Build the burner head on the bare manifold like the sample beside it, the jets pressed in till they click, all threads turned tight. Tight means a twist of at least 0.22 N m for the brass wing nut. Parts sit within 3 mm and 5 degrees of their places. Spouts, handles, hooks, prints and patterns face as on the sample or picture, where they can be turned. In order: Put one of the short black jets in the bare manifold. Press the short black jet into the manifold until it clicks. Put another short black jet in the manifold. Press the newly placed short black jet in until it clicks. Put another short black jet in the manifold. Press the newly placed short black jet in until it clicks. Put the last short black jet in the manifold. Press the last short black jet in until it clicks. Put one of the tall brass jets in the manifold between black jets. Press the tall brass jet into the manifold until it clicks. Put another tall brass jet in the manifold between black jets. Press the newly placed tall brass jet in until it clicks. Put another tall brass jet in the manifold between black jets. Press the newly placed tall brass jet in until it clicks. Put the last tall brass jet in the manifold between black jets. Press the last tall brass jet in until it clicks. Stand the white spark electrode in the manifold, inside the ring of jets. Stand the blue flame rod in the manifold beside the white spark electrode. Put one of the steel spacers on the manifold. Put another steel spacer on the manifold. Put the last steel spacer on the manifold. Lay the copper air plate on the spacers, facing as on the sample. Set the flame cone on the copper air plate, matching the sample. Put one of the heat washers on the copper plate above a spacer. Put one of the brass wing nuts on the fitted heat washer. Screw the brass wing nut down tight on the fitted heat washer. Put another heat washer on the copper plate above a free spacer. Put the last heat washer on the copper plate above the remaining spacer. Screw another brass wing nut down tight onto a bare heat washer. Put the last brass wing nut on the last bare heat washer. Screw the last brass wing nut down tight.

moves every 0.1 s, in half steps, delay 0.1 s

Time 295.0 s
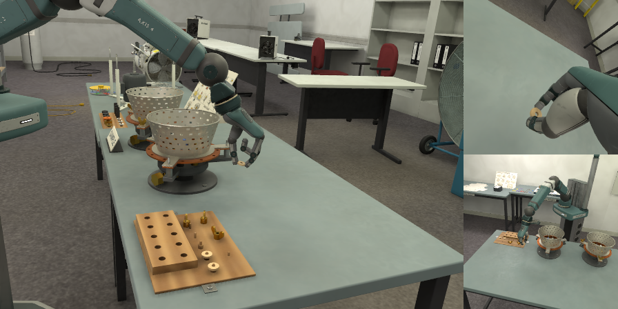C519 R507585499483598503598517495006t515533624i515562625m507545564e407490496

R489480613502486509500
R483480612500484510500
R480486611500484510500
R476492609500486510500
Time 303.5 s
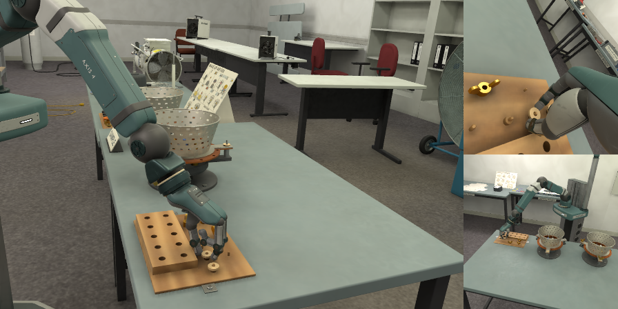C519 R490610426503600499590497457007t515531624i515562625m506543573e403497463

Rt501509498i501492498m500500497
Rt501505499i501495499m500500497
Rt501504499i501496499m500500497
R500496500t501504499m500500497
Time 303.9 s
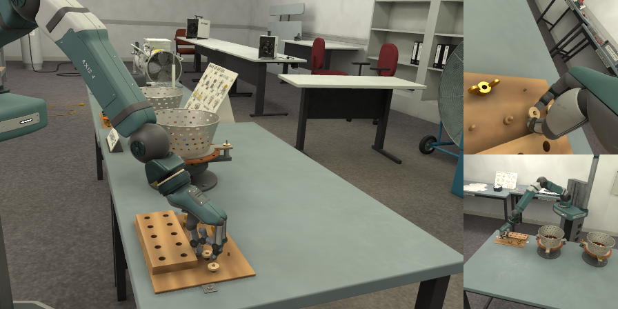C519 R489610426503600499590497457007t515531624i515562625m506544569e403497463

R498480501m500500497
R498458507
R491438524501498502500
R482430546501494504500
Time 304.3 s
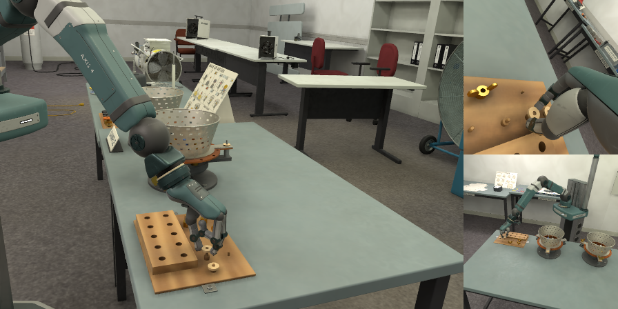C519 R489604427503600499590497458007t515531624i516562625m506544566e401490465

R474438566502490506500
R469450580503488508500t501506498i501494498m500501499
R467464587503488508500t501507498i501493498m500501498
R466472592503486508500t501509498i501492498
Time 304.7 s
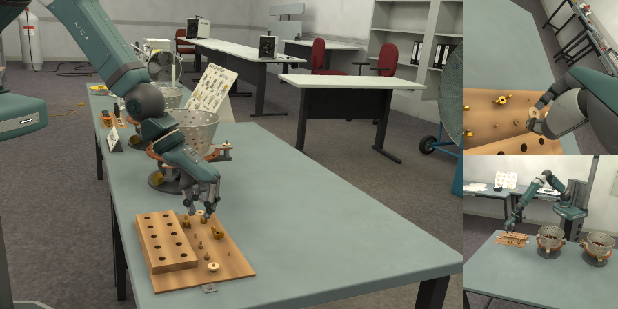C519 R483591442499600500593501464007t515531624i516562625m506544565e394478473

R466478595503484510500t501509498i501491498m500500498
R464484596503484510500t501509497i501492497
R464486596503484508500t500506498i500494498
R466488595503484508500t499496503i499503503m500499511
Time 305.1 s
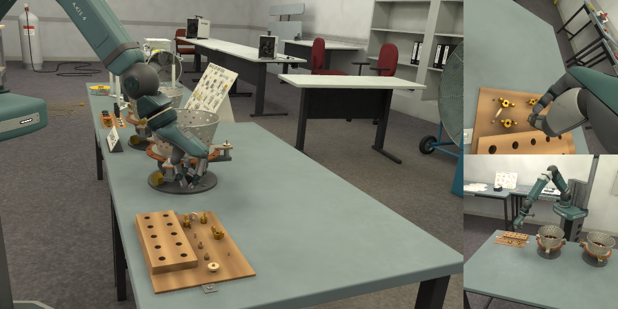C519 R475587461493600501597507475000t516540621i517553623m506545563e388470482

R478492561502490506500t499496503i499504503
R493498525t499498502i500501502
Rt500503500i501495500
Rt500504500
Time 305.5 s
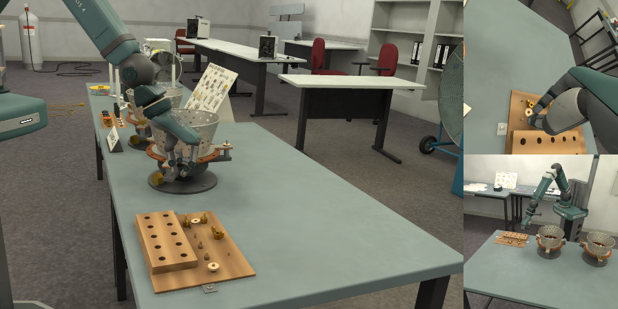C519 R471586471490599501598510481000t515537624i516556626m506543574e386468485

R500500500t500501500i500498500
R508510491498498497500t500492500i499509499
R525524479494496492500
R542540466491494487500
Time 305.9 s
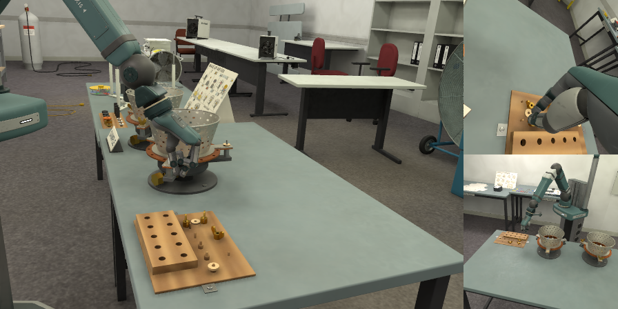C519 R472587470491600500598509482000t515536624i516556625m506544574e389470484

R554554455487494482500i499504500
R551552458487494482500
R540540466489494486500
R523522478493496490500
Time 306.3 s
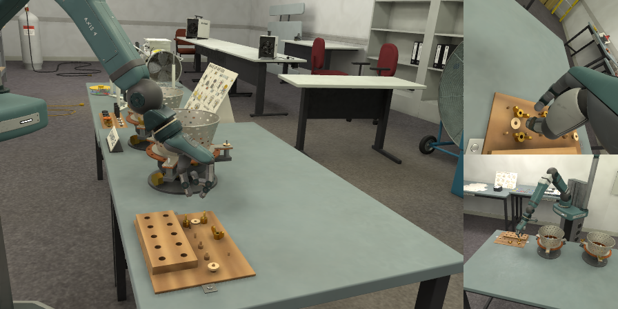C519 R483597462502600492599497486006t515532624i515562625m506544574e398480480

hold
R500502497
hold
R500500500
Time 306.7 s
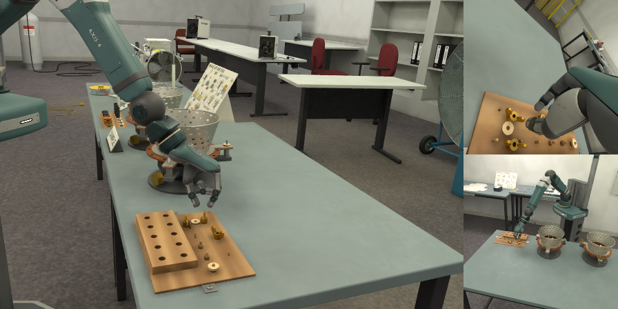C519 R485599460505599489599493487006t515531624i515562625m506544574e399481479

hold
R500502500
R498512501
R497522502
R497532502
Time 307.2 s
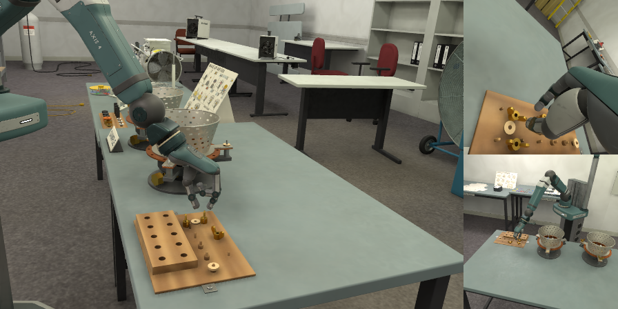C519 R485602460505599489599493487006t515531624i515562625m506544574e400482479

R497534502
R498530501
R500520500
R500510500
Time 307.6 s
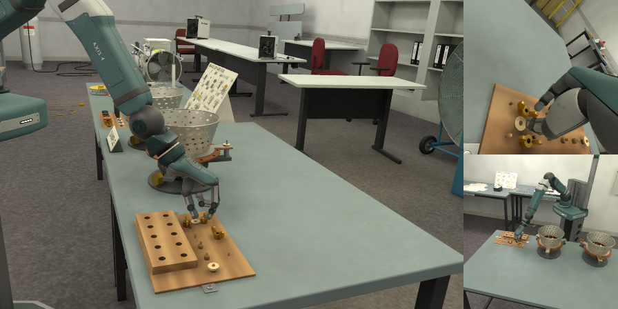C519 R485608460505599490599493487006t515531624i515562625m506544574e402486479

hold
hold
R498500497t499504500i500497500
R495500494
R498500494t500504500i500497500
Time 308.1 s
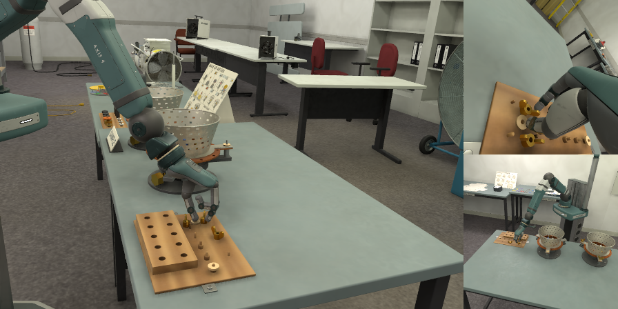C519 R484608460505599489599493487003t515534624i516560625m506544574e402486478

R503500498500500500500t500504500i500497500
R506500498t500504500i500497500
R506500498t500504500i500496500
Rt500504500i500496500
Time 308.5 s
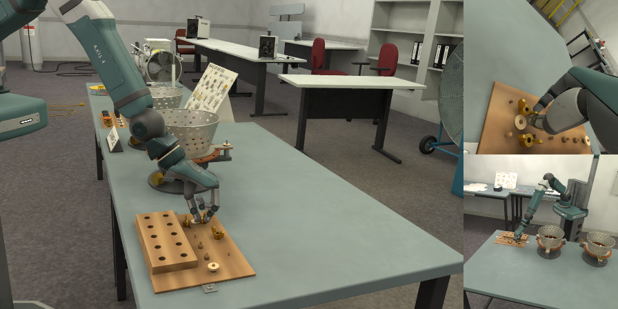C519 R485608459505599489599494487000t515538624i516556625m506544574e403487478

Rt500504500i500496500
Rt500502499i500498499
R500496500t501505498i501494498m500500498
R501478502t502509496i502491496m500500497
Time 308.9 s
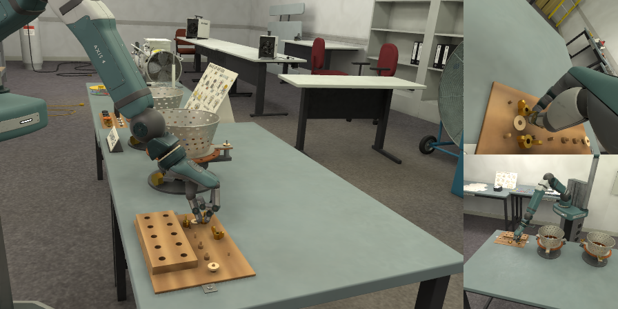C519 R485608459505599489599493487000t515539624i516555625m506544574e403487478

R502456503m500500497
R512434516500496503500t501510497i502491497m500500497
R522424533499492506500i501491497m500500497
R538430552500486507500m500500497
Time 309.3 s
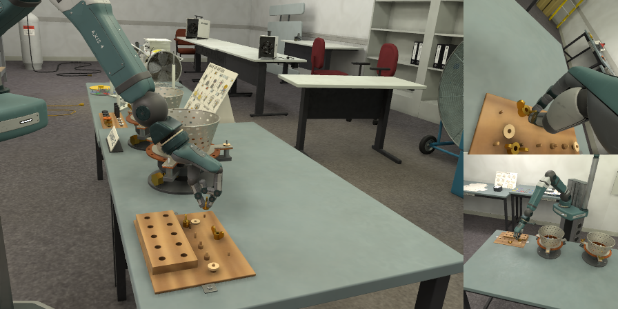C519 R488595463504599489599495490000t515541624i517555625m506544570e398480481

R548444569499484508500t501509497m500500497
R555462578499482508500
R556476583500480510500m500500497
R554480590498480511500
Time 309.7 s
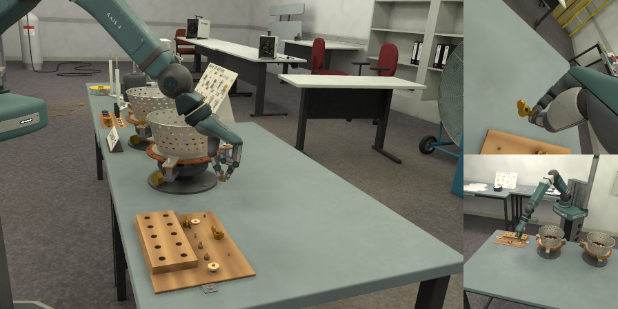C519 R499586478499599489600502504000t515541624i516555625m507544567e400481488

R546482593499480508500m500500497
R535482598499480508500
R525482601497480510500
R511484603497478510500m500501499
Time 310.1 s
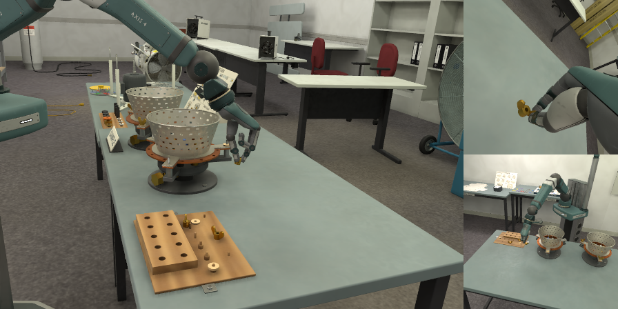C519 R506583498493599486598510519000t515541624i516555625m507544564e405486496

R503482605497478510500
R490484604497480510500
R481484603497480510500
R478486598497480510500
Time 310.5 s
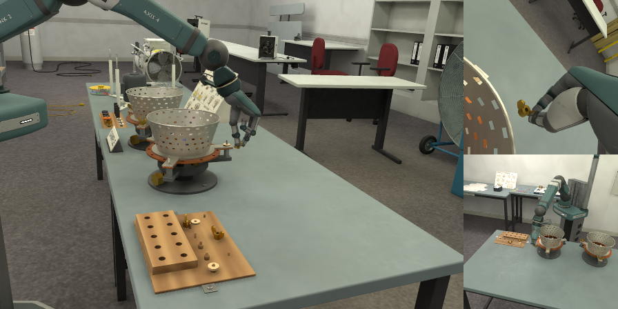C519 R505580518489598483593516532000t515541624i516555625m507545563e405488503

R477490594497480510500
R479500575498484507500
R485506551498490504500
R489506526500494503500
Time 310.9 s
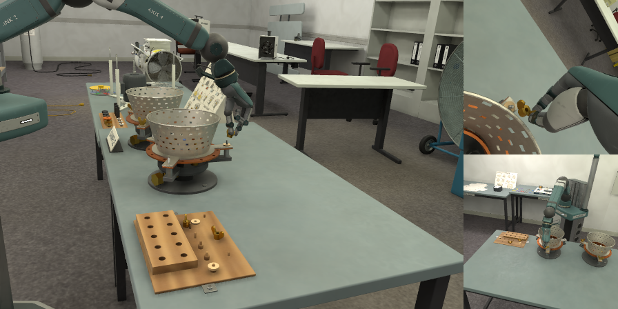C519 R501578536486597479587523544000t515541624i516555625m507545563e404489512

hold
hold
hold
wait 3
R502502499504506502500
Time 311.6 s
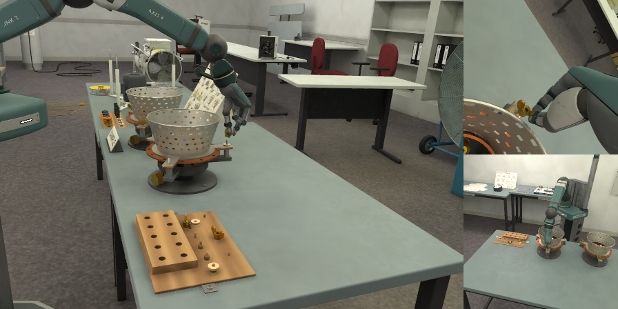C519 R500579537485597478586523545000t515541624i516555625m507545563e404489512

R502506499506518505500
R503508498508520504500
R502506499504512502500
R499504498
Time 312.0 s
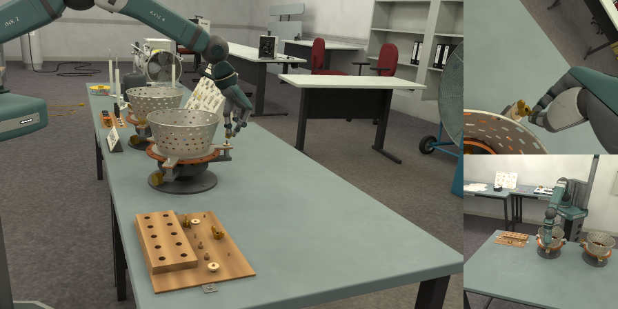C519 R500580537481597484590524536000t515541624i516555625m507545563e405490512

R496506498
R495508496
R499508498500498503500
R500508500498498507500
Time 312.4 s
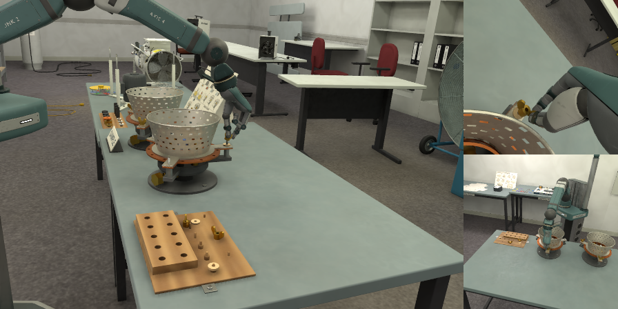C519 R500582536480597484590524536000t515541624i516555625m507545563e406491512

hold
R498506501
hold
hold
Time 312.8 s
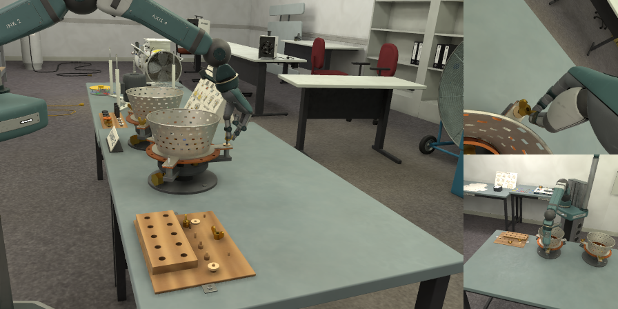C519 R500582536478596483589527536000t514541624i516555625m507545563e406492512

R500504500
R502502499
R500504497
R500506497
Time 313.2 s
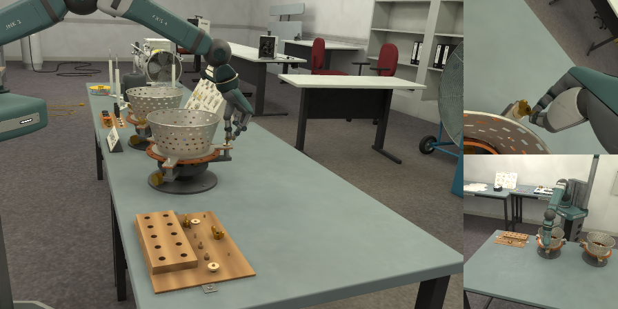C519 R500582536478596483589527536000t515541624i516555625m507545563e407493512

R500504500
R500504500
hold
hold
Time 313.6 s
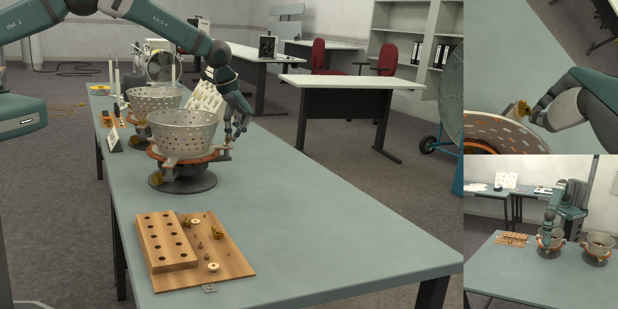C519 R500583536478596483589527536000t515541624i516555625m507545563e407493512

hold
R500502500t501504499i501495499
R500504500t500499500i500499500
R500504500500502500500t500498500i500502500
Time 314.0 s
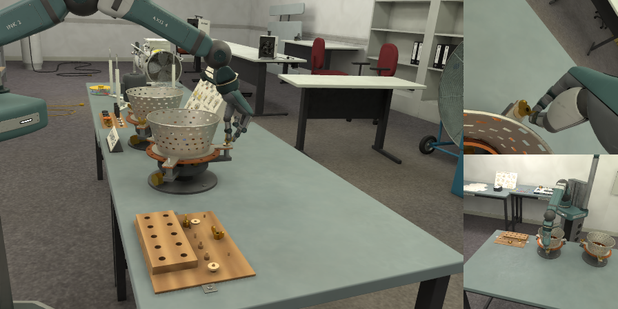C519 R500583536478596483589527536000t514540624i516555626m507545563e407493512

R500504500501504502500t500496500i499504500
Rt501490500i499511500m500500502
R499502498502504499500t501479500i499519500m500501504
R499504498t501483500m500500505
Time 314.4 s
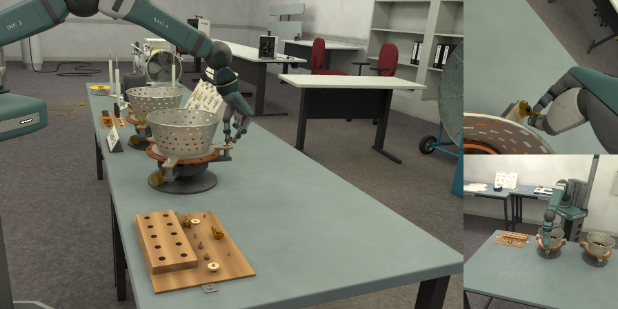C519 R500584536477596484590527535006t515532624i516562626m507545564e407493512

R496506501500500500500t500490500i500509500m500497506
R487506509m500498507
R479506523500496500500
R486502542500492500500
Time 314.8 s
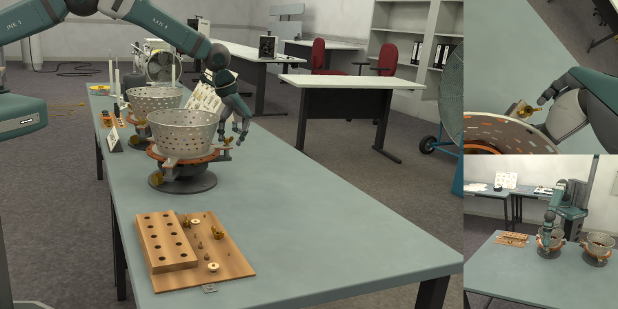C519 R498586538477596485590527535025t515519624i515575626m507543572e406492513

R503502555500490500500
R533504545
R555506524
R561504488500504500500t499505500
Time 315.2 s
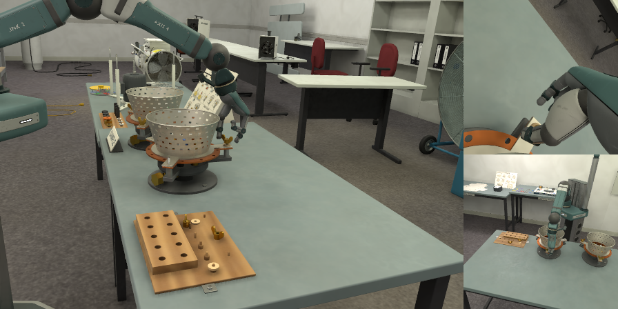C519 R501586547477596483588528539030t518514625i515575626m507543574e410501518

R548504457500508500500t495506499
R514504438502510499500t491503499
R478502439500508497500t490499500
R452498468499502498500t493498500
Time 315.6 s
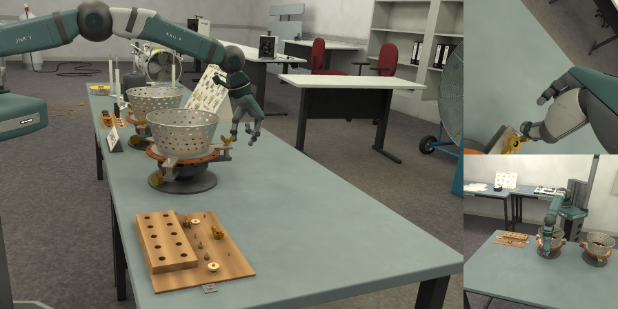C519 R508587539477596485590527534022t517522624i515575626m507543574e411502513

R442500503500496500500t495496500
R457500536500492500500
R480500557500490500500t501495501
R515500554500492500500t503497501
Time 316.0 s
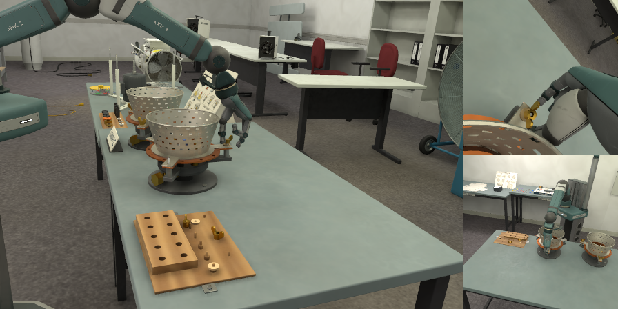C519 R498587541478596484589527537024t509520624i515575626m507543574e407494515

R543500538t505498501
R555500504500502500500t506501500
R551500472500506500500t505504500
R526500448500510500500t502506499
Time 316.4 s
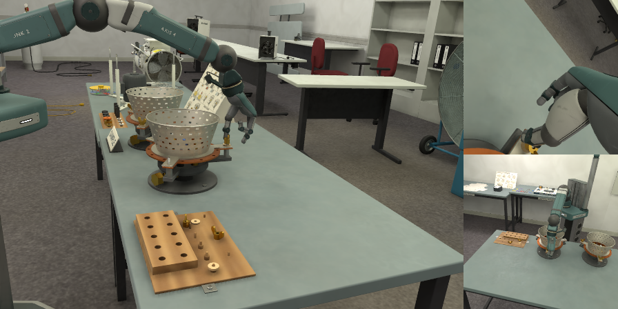C519 R506587546478596484588527538031t516514625i515575626m507543574e412507517

R496502441500510500500t499506499
R464500454t496504499
R443500483500500500500t495500500
R444500519500494500500
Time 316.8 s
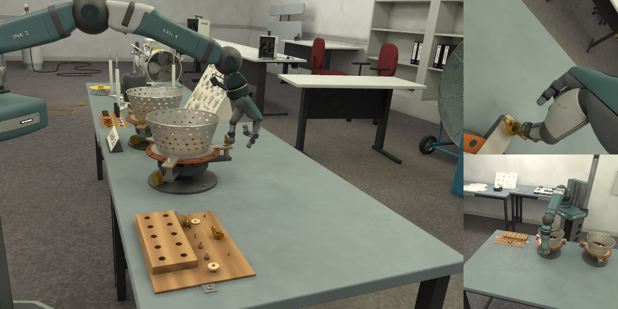C519 R504587537477596485590527533021t517523623i515575626m507543574e409497513

R462500546500490500500t498496501
R497500557500490500500t500495501
R528500549500494500500
R551502522t503499500
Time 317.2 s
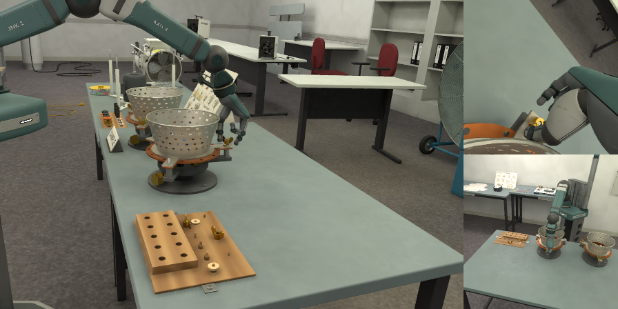C519 R500587545478596483588527539027t512517624i515575626m507543574e409499517

R557502490500504500500t504502500
R539500459500508500500t502504500
R513500441500510500500t500505500
R478500447500508500500t497504499
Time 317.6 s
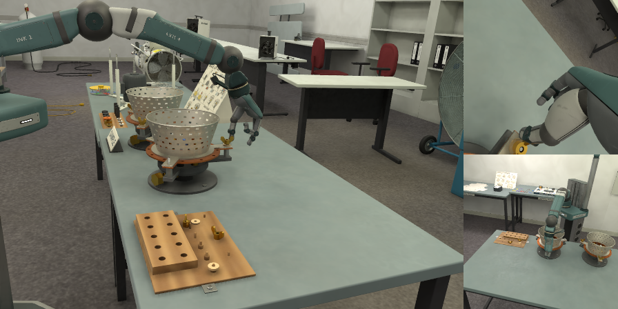C519 R509587542477596484589527536027t519517625i515575626m507543574e413507515

R451500467t496502499
R441500501500496500500t496499500
R449500532500492500500t497496500
R480500554500490500500
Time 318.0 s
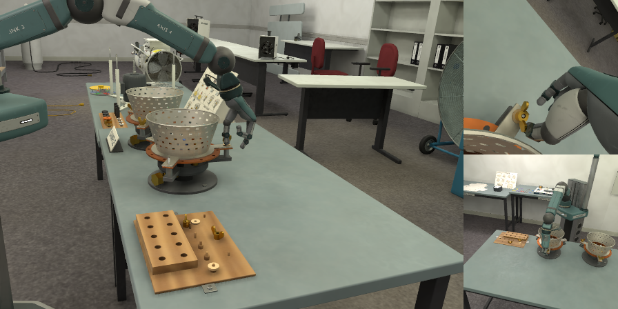C519 R500587538477596484590527535022t513523624i515575626m507543574e407494514

R513500558500492500500t501496501
R542500536t503498501
R556500508500502500500
R541502475500506500500t503504500
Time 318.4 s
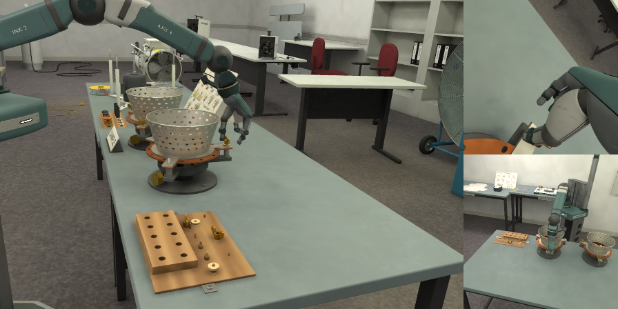C519 R504587547477596483588527539030t514514625i515575626m507543574e411505517

R521502455500508500500t501506499
R506502464t499505499
Rt495503499
R499502496t494500500
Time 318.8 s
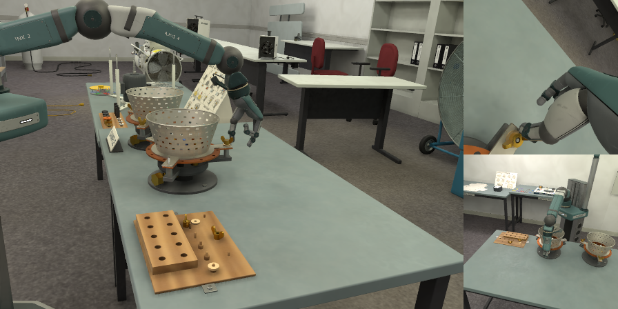C519 R508588541477596484589528535023t519521624i515575626m507543574e413506515

Rt495499500
R496500495t495498500
R488500487500502500500t495497500
R480498480
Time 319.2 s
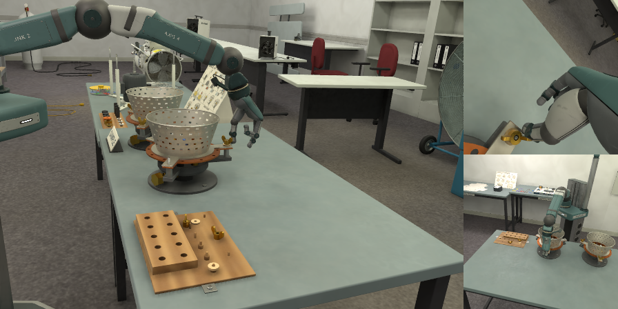C519 R508588540477596484590527535022t516522624i515575626m507543574e412505514

R470498483t496496501
R465500493t498495501
R466500510500498500500
R472500523500496500500t502495500
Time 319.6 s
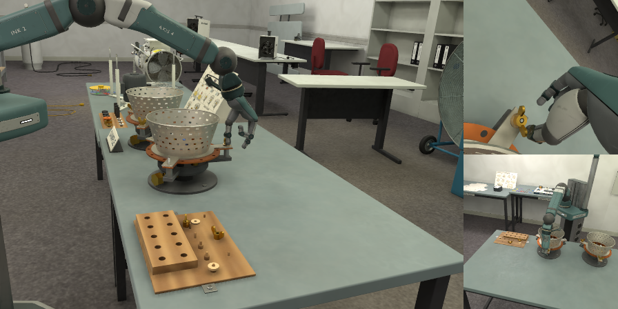C519 R502588538477596485590527534024t511520624i515575626m507543574e409497513

R485498531500494500500
R499498533500494500500t504497500
R514498529t505499501
R524498522500498500500t506502501
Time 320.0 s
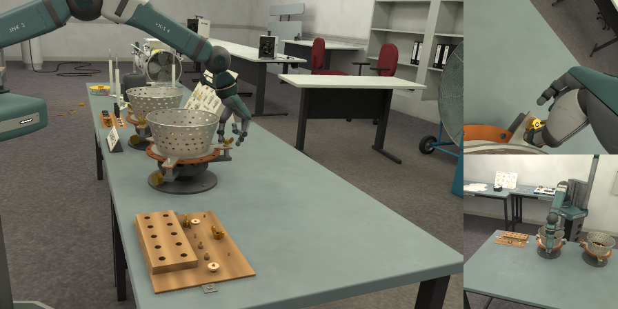C519 R500587544477596484588527538030t510514624i515575626m507543574e409498516

R528496511t507505500
R528498501502502499500t507509500
R527498493t506513499
R523496488500504500500t503518499
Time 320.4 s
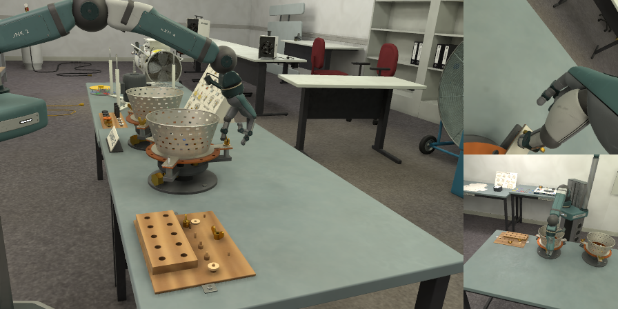C519 R504588545477596484588527538039t517505625i515575626m507543574e411504517

R522496486t500521499
R521496485t497525498
Rt494528498
R514496495502502499500t493530497
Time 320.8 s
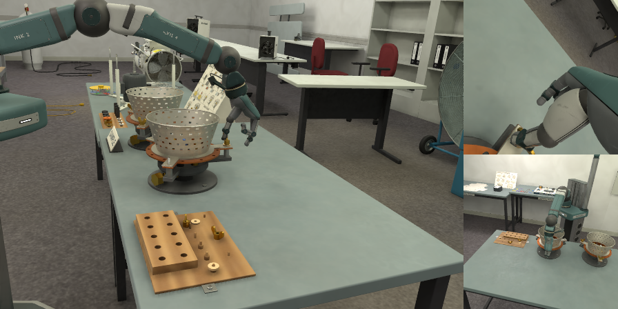C519 R506588543477596484589528537040t526504624i515575626m507543574e412506516

R514496495t489533496
R514498495500500500500t487535495
R515498497t486536494
Rt485537493
